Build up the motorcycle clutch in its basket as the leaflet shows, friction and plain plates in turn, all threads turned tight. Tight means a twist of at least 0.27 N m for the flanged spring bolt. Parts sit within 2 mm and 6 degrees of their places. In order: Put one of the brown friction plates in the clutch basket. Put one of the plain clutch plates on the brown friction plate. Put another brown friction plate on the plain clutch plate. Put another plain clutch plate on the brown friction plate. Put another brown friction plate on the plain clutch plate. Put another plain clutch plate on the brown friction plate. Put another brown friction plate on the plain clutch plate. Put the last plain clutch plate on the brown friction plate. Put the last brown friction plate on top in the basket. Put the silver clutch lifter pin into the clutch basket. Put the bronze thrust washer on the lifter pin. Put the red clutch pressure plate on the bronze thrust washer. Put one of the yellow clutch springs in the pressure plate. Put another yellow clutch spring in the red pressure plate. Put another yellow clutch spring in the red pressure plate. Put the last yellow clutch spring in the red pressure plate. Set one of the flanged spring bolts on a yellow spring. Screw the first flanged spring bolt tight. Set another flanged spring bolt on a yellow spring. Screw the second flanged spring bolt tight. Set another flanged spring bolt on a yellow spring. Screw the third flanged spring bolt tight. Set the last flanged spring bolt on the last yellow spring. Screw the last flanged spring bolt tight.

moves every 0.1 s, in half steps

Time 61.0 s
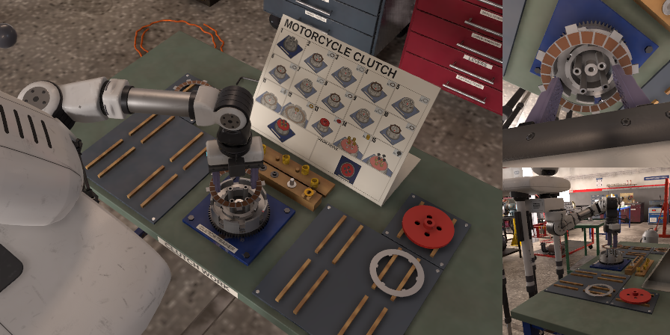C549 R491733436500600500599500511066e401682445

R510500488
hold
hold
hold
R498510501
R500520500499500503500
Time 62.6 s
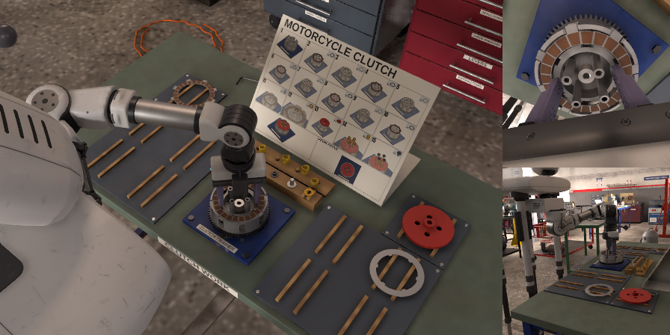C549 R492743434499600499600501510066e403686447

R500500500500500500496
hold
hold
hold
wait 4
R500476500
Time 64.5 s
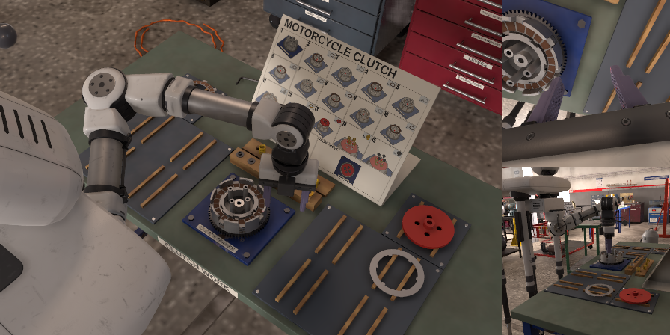C549 R519732422499600499598501482062e434680452

R604520449501530497500
R603522452499532498500
R603522452499532498500
R603522452501530497500
R602520450502530499500
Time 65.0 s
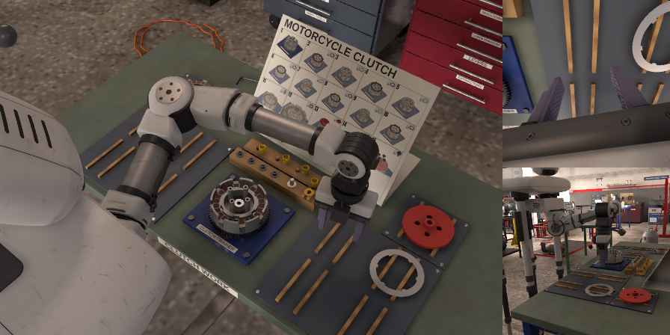C549 R546737409499600499589500455062e465683448

R602520450500530500500
R602522453499530498500
R594528456501530497500
R582532463501528497500
R555536476501520497500
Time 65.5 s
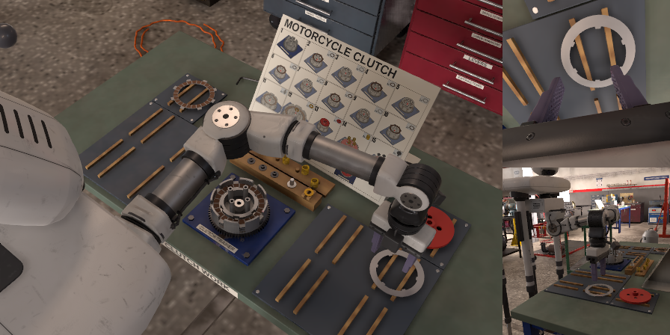C549 R571744397499600499574500433062e490689436

R526534489499512498500
R506520499
R501508502500502500500
hold
hold
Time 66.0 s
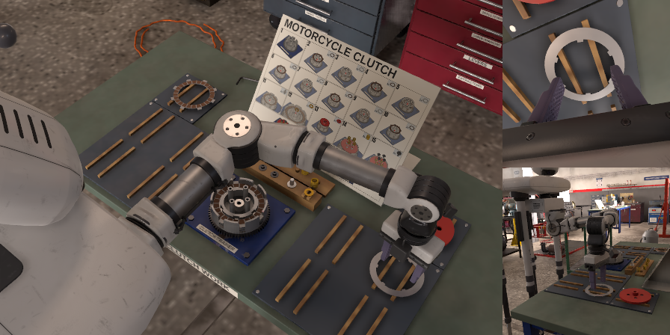C549 R574749396500600499570499429062e493692434

R499510503
R497520504
R497526504
R499524503
R500518500
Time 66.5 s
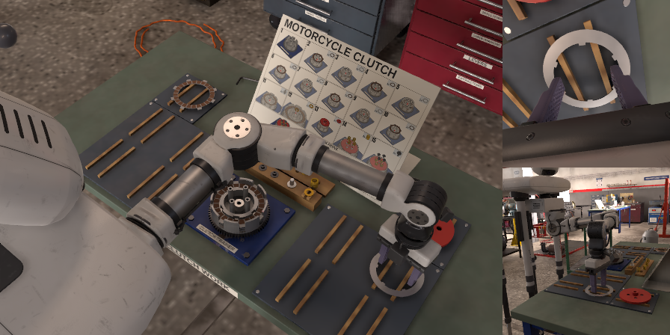C549 R574753396500600499570499429062e493694435

R500510500501500497506
R500504500
R500502500500500500500
hold
R500500500
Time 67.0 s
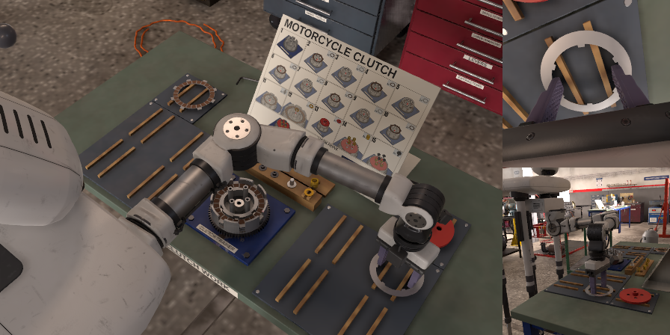C549 R574755396501600499570499429065e493694435

R500498500
R500492500
R500480500
R496470502
R482464509500502500500
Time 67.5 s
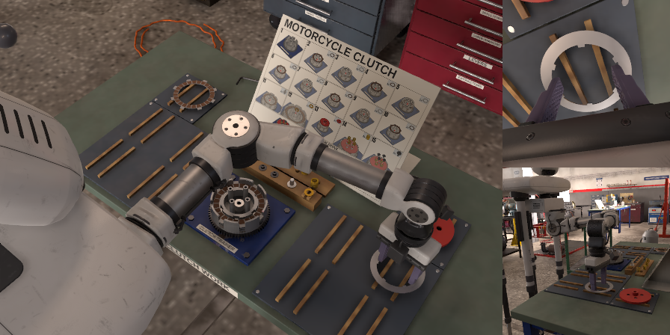C549 R573750396500600499570499428065e492693435

R464462518500504500500
R439464529500508500500
R418468537500510500500
R407472543500510500500
R406472545498508501500
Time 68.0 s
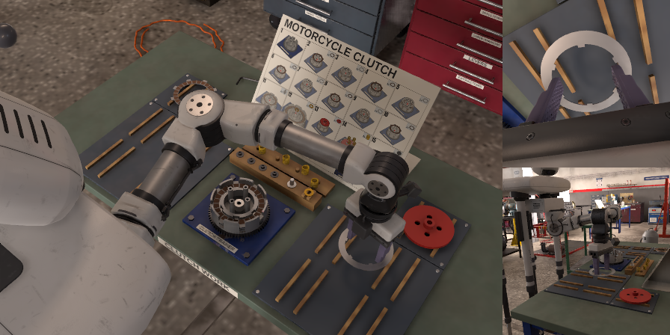C549 R554742405501600499564499423065e476687444

R405472546499510503500
R404472545501510502500
R406472544501510502500
R406474544498510501500
R405476546498510501500
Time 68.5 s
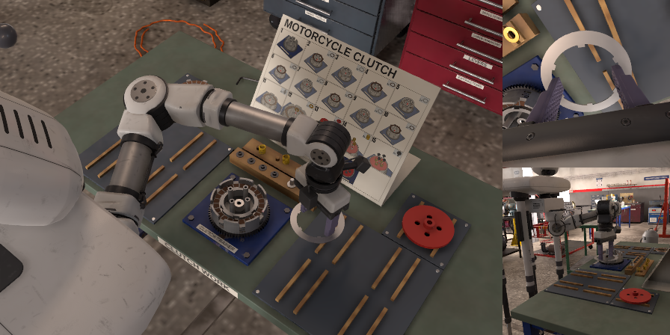C549 R530734417501600499557499418065e450685452

R404478545499508503500
R404486545501508502500
R402496546501510502500
R404502545498510501500
R409504542498510501500
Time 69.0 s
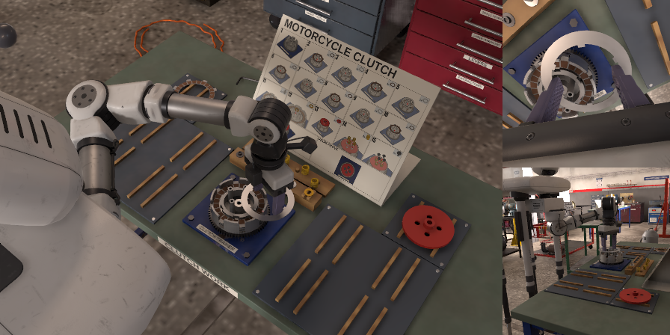C549 R504732428501600499550498414065e421688453

R422504536501508502500
R439504529501506502500
R456502520e452498484
R472500512500502500500e468486485
R485500505e481486489
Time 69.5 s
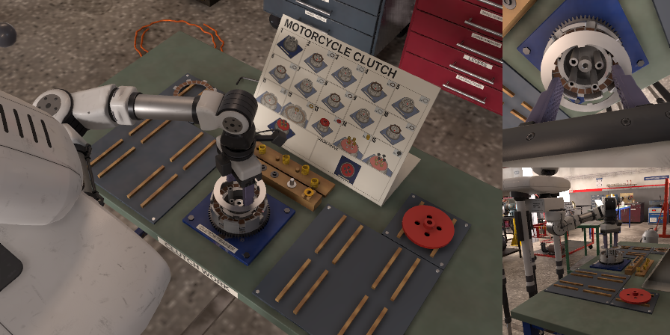C549 R492733434501600499546499411065e404690449

hold
hold
hold
R502512499
R503526501
R501532502500502500500
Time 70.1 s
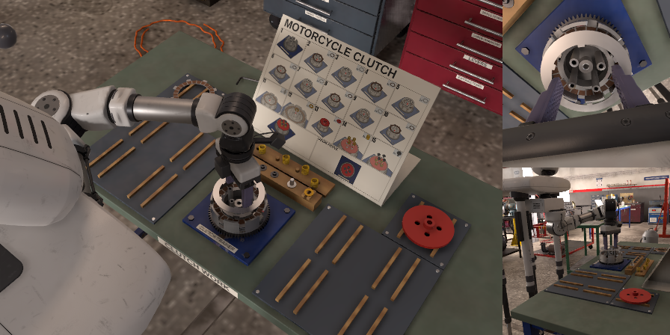C549 R492736434500600499546499411065e404691449

R500530500
R500526500
R500520500
R500514500
R500508500
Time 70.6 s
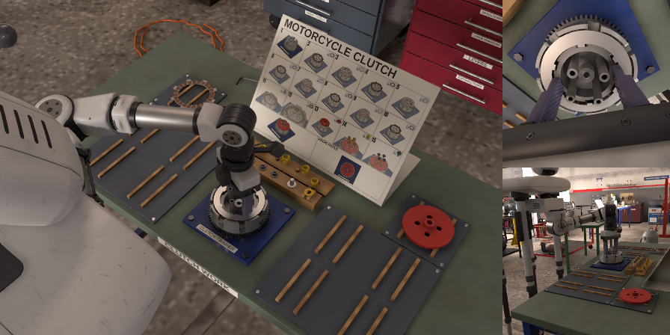C549 R492742434500600499546499411065e403694449

R500504500
hold
hold
hold
R499500498
R497498499
